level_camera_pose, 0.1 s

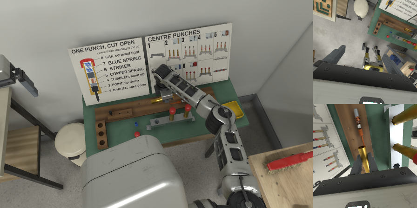R 44 938 521, 10 99 2, 21 0 -98, 19. L -367 484 270, 0 100 0, 95 0 31, 110. Base. Camera 1024, 0 89 46, 100 0 0
R511735380510599502521500402019 L408621317500600500595500531110 B500500500

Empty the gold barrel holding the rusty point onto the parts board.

R511733380511599506526503403000
